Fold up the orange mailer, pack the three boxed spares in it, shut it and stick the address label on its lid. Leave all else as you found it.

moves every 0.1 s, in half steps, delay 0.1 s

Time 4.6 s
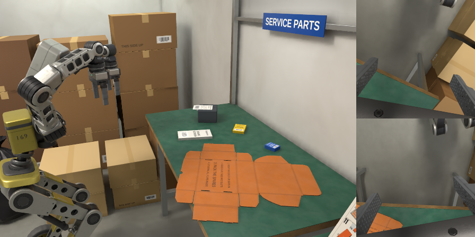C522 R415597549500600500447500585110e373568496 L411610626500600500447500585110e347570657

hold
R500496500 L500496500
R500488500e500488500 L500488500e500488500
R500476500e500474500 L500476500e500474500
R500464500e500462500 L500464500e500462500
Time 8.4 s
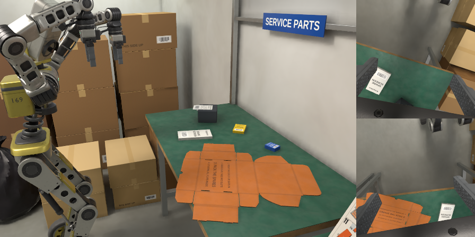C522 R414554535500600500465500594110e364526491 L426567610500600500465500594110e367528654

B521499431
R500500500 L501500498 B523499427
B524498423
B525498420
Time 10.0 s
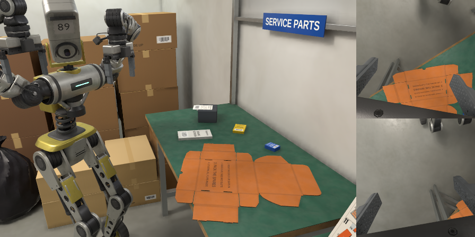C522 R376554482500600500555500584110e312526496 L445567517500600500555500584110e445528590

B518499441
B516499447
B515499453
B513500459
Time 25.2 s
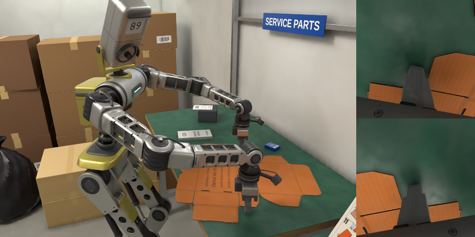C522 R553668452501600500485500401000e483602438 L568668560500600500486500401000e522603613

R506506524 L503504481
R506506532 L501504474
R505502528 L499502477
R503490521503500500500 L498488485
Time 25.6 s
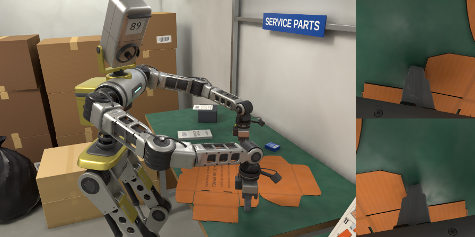C522 R553668455500600499485499401000e484602439 L569668557500600500486501401000e522603611

R502474513 L498474487
R504462517 L496462483
R503460521 L496460478
R504462525 L496462475
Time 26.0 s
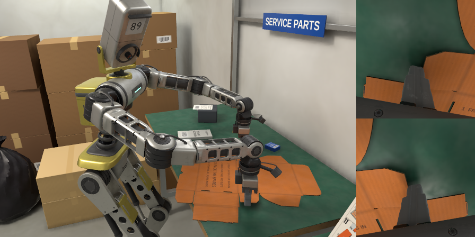C522 R554663457500600499484499401000e484601439 L569663556500600501486501401000e523601611

R504470522 L496468478
R500498494 L499496507
R496528462 L505528539497502500500
R495546461 L507548541
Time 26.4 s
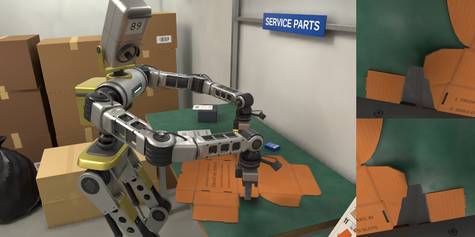C522 R554660457500600500485500401000e484599439 L568660556500600501485501401000e523599610

R496546483 L502546515
R502532513506500500500 L498530487494500500500
R506510529514500499500 L497510470486500501500
R503492530531500495500 L497492470468500504500
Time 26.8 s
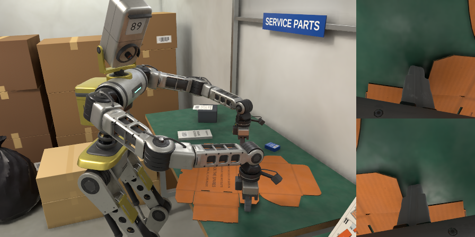C522 R553668455500600503485503401000e483602438 L569668558500600497485497401000e522603613

R503482521548500491500 L497482479451500507500
R503478524559500490500 L496476478441500510500
R505474528559500490500 L494474473441500510500
R507470538550500491500 L493470462449502506500
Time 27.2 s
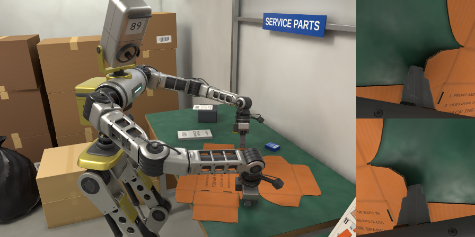C522 R554664459506593537485537408000e480605436 L569664554495593464487463408000e518606620

R507464549539500495500 L491466452461502505500
R508466555521500497500 L492464445479500503500
R508472563 L489472437
R510486570 L490486430
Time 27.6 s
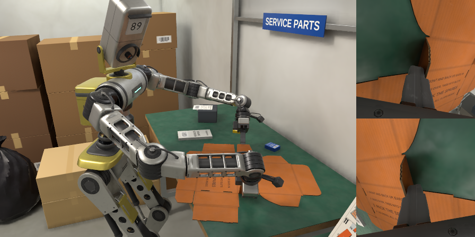C522 R555657469509582557487557419000e478607436 L567657544492582443488443419000e516609623

R512500569 L490502430
R511516563490500502500 L492514437511500499500
R509524556479500503500 L492522445521500497500
R507528543473500503500 L493526457525500496500
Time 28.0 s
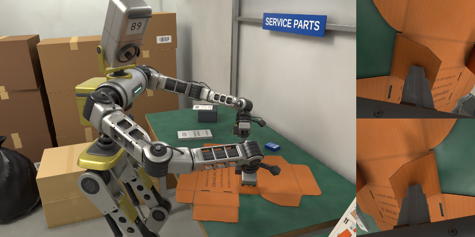C522 R558658483508585553487553416000e482608439 L565658530492585448487447416000e520609613

R505530531475500504500 L497532470525500496500
R503532518478500504500 L497534482522500496500
R502530513482500503500 L498530487518500497500
R502518507 L498518493
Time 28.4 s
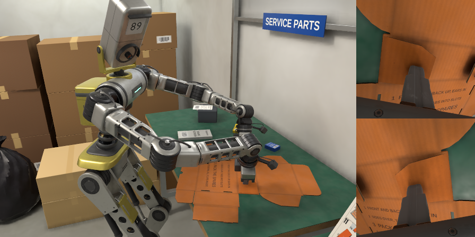C522 R559664489505593537486537408000e487607445 L564664524495593463486463408000e522607601

R500500500 L500500500
R496470480510500498500 L503470518490500502500
R493440454518500497500 L506438545482500503500
R487442424 L509442577
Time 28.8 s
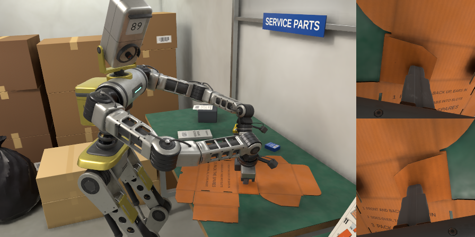C522 R558661486506592538486539409000e487606445 L564661526494592462486462409000e522607601

R480468408503500500500 L508468594497500500500
R465492397490500502500 L496492608510500501500
R448502396482500503500 L481504616520500499500
R434510399476498503500 L469510617525500496500
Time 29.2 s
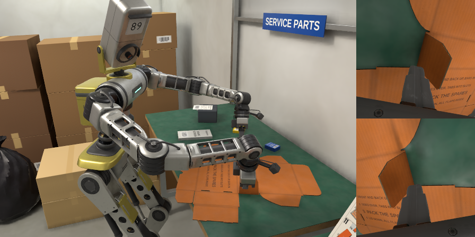C522 R552655467506593537486538408000e479603435 L564655547494593463486463408000e520604619

R426518403473500506500 L459516613527500497500
R421524412471500506500 L449524607530500497500
R415530421468500506500 L443530602532500496500
R415534430468500506500 L440534593532500496500
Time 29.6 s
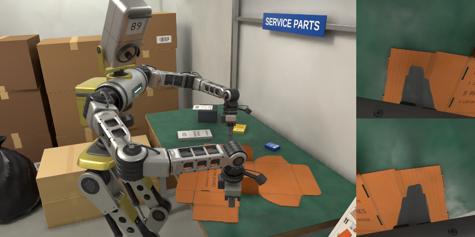C522 R536659447503598517485518403000e466600424 L555659570498598483485483403000e513601635

R422536440472500505500 L446536580530500497500
R451538462482500503500 L466538550518500497500
R482538484 L489538519
R500524497 L499526504502500501500
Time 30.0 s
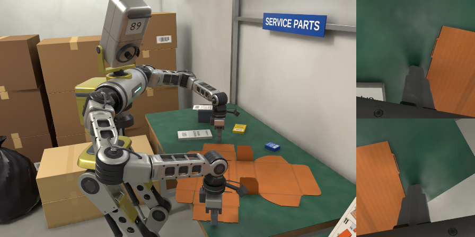C522 R523667436501600500485500401000e454599418 L545667584501600499485500401000e506600644

R502510501
R502508501
hold
L500506497
R504508511 L499506489
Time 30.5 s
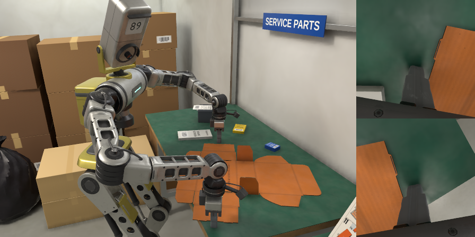C522 R523668436500600500484500401000e454600418 L546668585500600500486500401000e506601644

R506506521 L497506479
R505506528e512498505 L495506472e513500485
R506504527 L497502473
R504492520 L497492479
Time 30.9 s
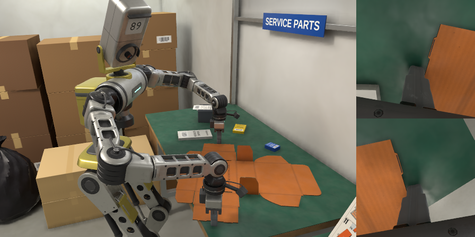C522 R523668439500600499484500401000e455599419 L545668582500600501486501401000e507601642

R504478514 L498478487
R504466517 L499464483
R506462521 L499460480
R506458529 L497456473
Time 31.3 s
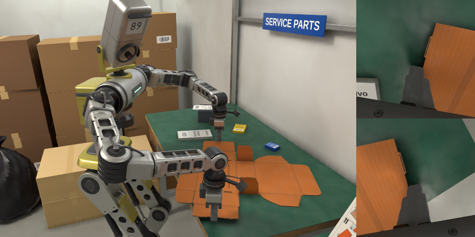C522 R523663440500600499484499401000e456598418 L545663581500600501486502401000e508600641

R507454538 L495454463
R510456549508498499500 L494454452492502501500
R511464557514498499500 L492462442486502501500
R513474564524498497500 L490474435476502503500
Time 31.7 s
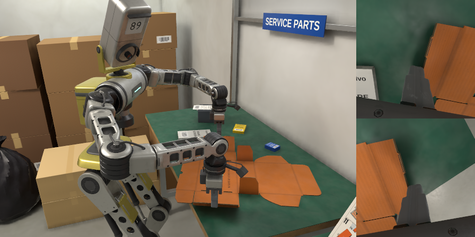C522 R524653446500600501484501401000e457596419 L544654575500600499486499401000e511597639

R513488567531498495500 L490488433469502505500
R513506573528498495500 L490504430473500506500
R511514563518500497500 L493510441483500504500
R501512498500500500500 L502512504500500500500
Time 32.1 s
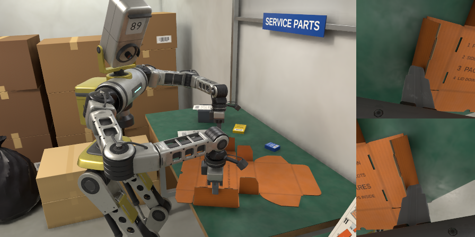C522 R527651459503598518485518403000e459597420 L542652561497598482486482403000e512599637

R490512427485500502500 L510514573517500496500
R479522397476500503500 L511522606525500496500
R467534404473500503500 L498532599527500497500
R433528449482500503500 L451526568518500497500
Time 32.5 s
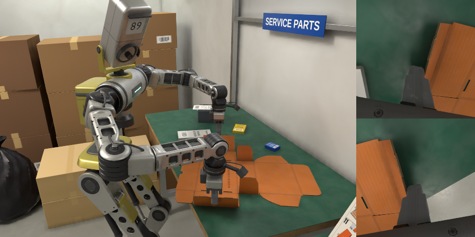C522 R524656446501600507485507401000e456597418 L543656575499600494486494401000e509598641

R398512498492500501500 L402514533
R379506529 L377508509503500500500e464492538
R391510545 L384512489
R441524573e490500499 L423524446
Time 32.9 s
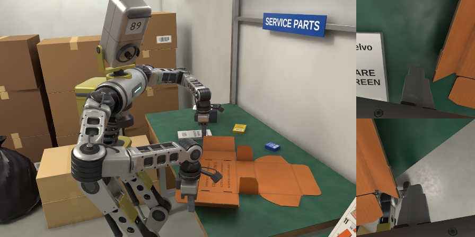C522 R503659445501600500485500401000e441594414 L523659582500600500485500401000e501597649

R492536594 L463536412
R512544572 L491544428
R508542533 L499542467500500500500
R501526508 L499526492
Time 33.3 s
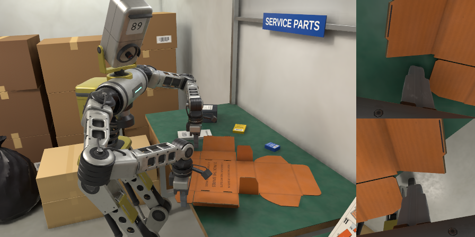C522 R500667460500600500485500401000e444597415 L516667568500600500485500401000e508604640

hold
hold
hold
R502498510 L498506487
R503498521 L496506478
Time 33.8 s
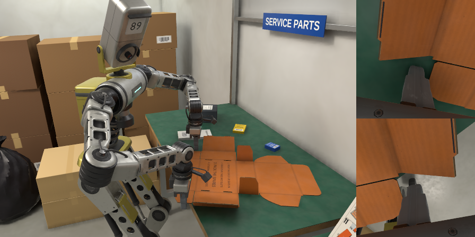C522 R500669461500600500485500401000e445599416 L516668568500600500485500401000e508606639

R504500522 L495506472
R504498517 L494502473
R502486510 L496490480
R502470513 L496474483
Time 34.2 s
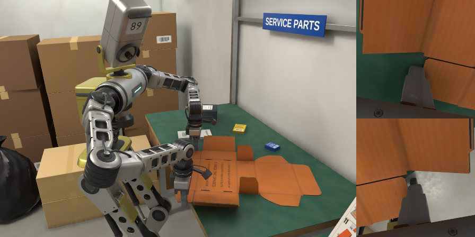C522 R500668464500600500484500401000e448600416 L515668565500600502486502401000e510607636

R503462518 L497462482
R503462521 L497462479
R503466524 L497464473
R503472521 L497470476
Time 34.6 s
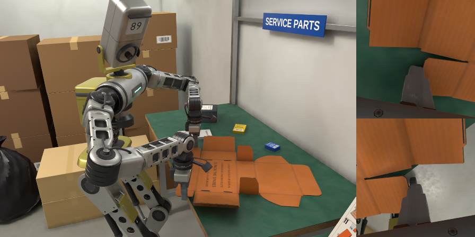C522 R500661465500600499485499401000e449598416 L515662563501600502486502401000e512605634

R498500490 L502498507
R493530459 L507528538
R493548459 L505546539
R496548483 L502546515497500500500
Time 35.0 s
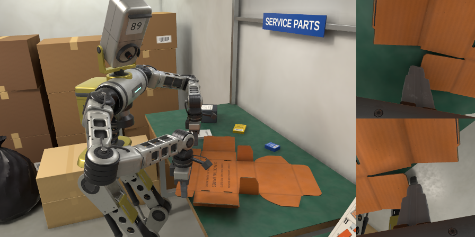C522 R500661463500600500485500401000e446597415 L515661565500600501485501401000e510604637

R501532511506500500500 L499530489494500500500
R506508529514500499500 L497508470486500501500
R506492529532500496500 L497492470468500504500
R503484521549500493500 L496484480451500507500
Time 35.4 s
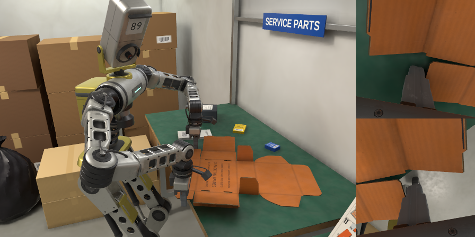C522 R500667464500600505485505401000e445599416 L515668564500600495485495401000e508607639

R503478524559500490500 L496476478441500510500e442476569
R502474528559500490500 L494474473441502510500
R505468537550500491500 L493468462448502508500
R507464546538500493500 L493464454461500505500
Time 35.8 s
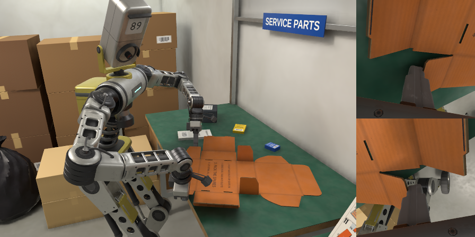C522 R501663468506591542486542410000e435595413 L515663561494591459487459410000e497603651

R509466553521502497500 L494466447479498503500
R510474562 L490472438
R512486569501500498500e536512505 L491486431
R512500569498500499500 L490500430
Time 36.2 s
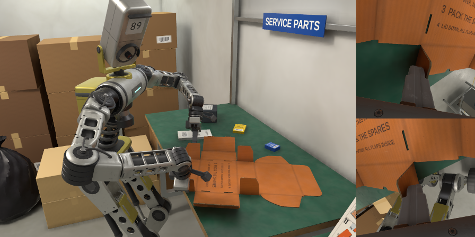C522 R502656479508582557487557419000e436596414 L513657550492582443488443419000e498605650

R508512563489500501500 L490514435510500498500
R509522556479500503500 L492524445522500496500e554522420
R507528543475500504500 L494528458525500496500
R503532530475500504500 L497530470525500496500
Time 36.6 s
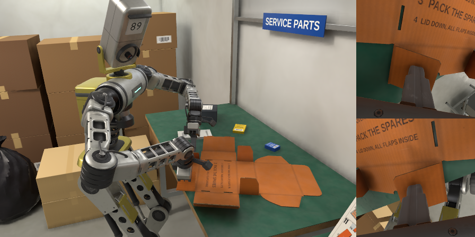C522 R504658492508586550487551415000e447601416 L511659536493586450487449415000e508611636

R503532518479500503500 L497532482522500496500
R502530513482500503500 L498530487518500497500
R502520507 L498520493
R500502500 L500502500
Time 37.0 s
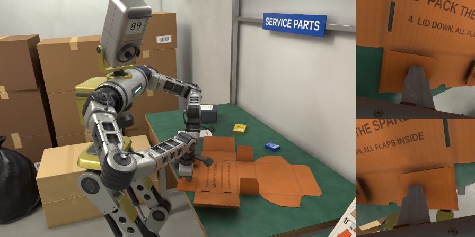C522 R505665497506593536486536408000e458605421 L510665531495593465486464408000e514613623

R496472483508500499500 L503470518490500502500
R493442459517500499500 L506440542483500504500
R490442433515500498500 L509442569486500501500
R486458419504500498500 L517460581497502500510
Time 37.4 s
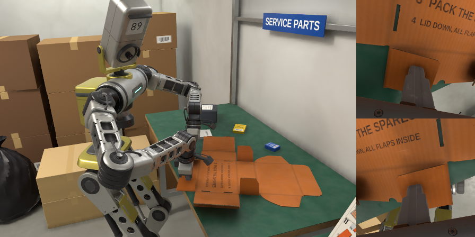C522 R505659493506592539486540409000e453602418 L511659535494592460487460409000e512611629

R483444435478498504500 L537456570520512496509
R479424466454498507500 L560440547536528489515
R479446524451500507500e588484521 L576452513532550485500
R478484574461500505500e624508547 L580476488519566487534
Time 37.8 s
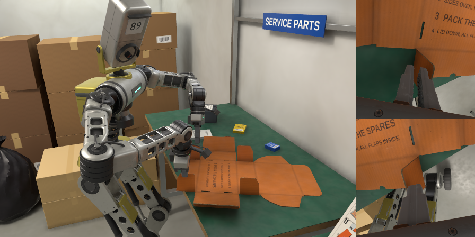C522 R501646481504596527486527405000e447594415 L518649549495595471477470407010e511601637

R478506601472500505500e635524570 L581490475511574488500
R483512605479500503500e629524586 L580492472509578487518
R490518606484500500500 L580490472509578487500
R496526608490500499500 L582490473508578488518
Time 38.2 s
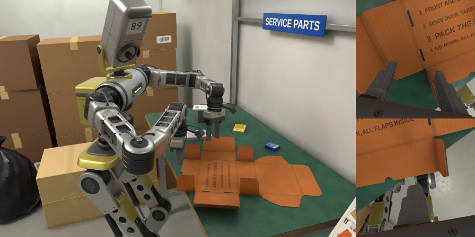C522 R496645499501600504485504401000e474597428 L535645546492599485431484429062e520596623

R499532608497500497500 L582492473508578488500
R501532608500500497500 L582494473509578487517
R504532607501500496500 L583500472509576487500
R504534607 L581514475508572488500
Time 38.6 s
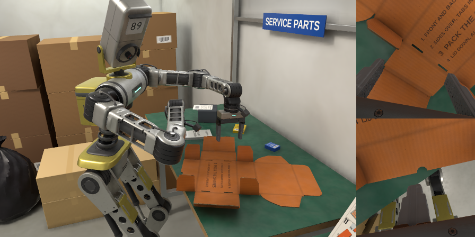C522 R496652522502600500485500401000e491603450 L553643540495600495403494477097e525592608

R504534607501500496500 L563556483505550491500
R504530602 L539590495502524494500
R501520565500500497500 L518572500500508497500
L507530501498502499497
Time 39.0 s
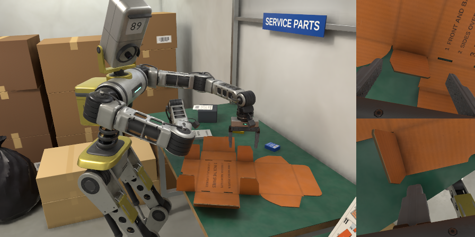C522 R497659544505600499485500401000e498609473 L566653536499600501401499514097e526594596

R500500500
hold
hold
hold
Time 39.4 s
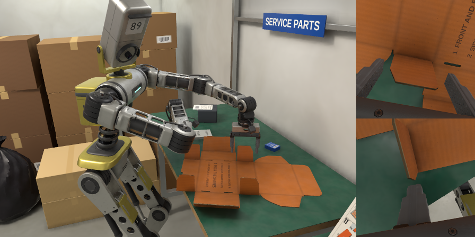C522 R497659547505600499485500401000e498609476 L567657536500600500401500515094e526596595

hold
R512502492 L486498501
R526502486501498498500 L475496502500500500496
R532488488499498486500 L473486503500500503500
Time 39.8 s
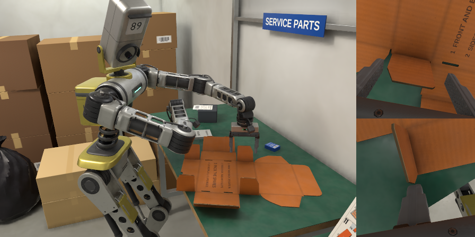C522 R499660546505600499485500401000e498609475 L565657536500600500401500515094e526596596

R531474492497498473500 L476474503502500507492
R538468493493500465500 L472468505501500511500
R546470490493502462500 L465472504501500514493
R555476489493502459500 L459478504502500515500
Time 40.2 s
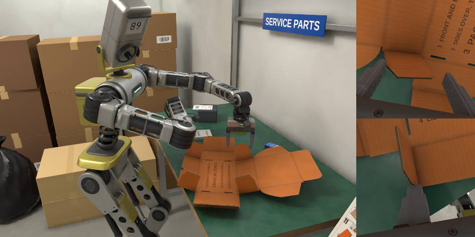C522 R504654545523597498486501401000e500605474 L560650537497600500401497514080e526594599

R557484489493502459500 L454484504504500517494
R557492489495502461500 L451492507
R555496489495502463500e506478505 L451502507501502508494
R549498490493500465500e508468512 L451508507
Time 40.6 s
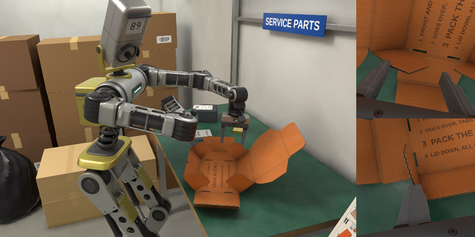C522 R514650543549587494486501401000e501599476 L552646538491600501401491514070e526593602

R546500490494502468500e510458516 L452514506
R542506492495502472500e508458521 L458520506
R538512490496500475500e506466521 L463522505502500504500
R528514493496500480500e504482514 L472526505502500501500
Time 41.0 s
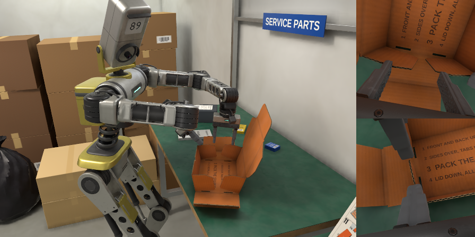C522 R522648542567574491486501401000e503591479 L543647539490600501402490515070e525594607

R519514493496500489500 L478526504501500496500
R510514495498500496500 L486528504499500489500
R498508493500500506500 L493528502497500482500
R468484472503500527500 L499524502
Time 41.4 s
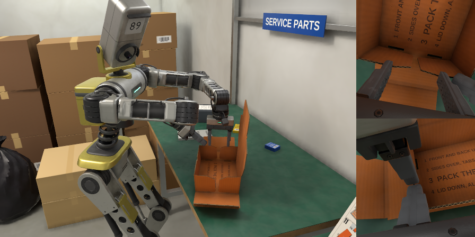C522 R525647541574567490486501401000e504588481 L539650540499600500401499514069e524595610

R445458444507500543500 L499522502500500500500
R456456411510500543500
R480478389511498533500 L496522502502500501500
R496496377512498526500
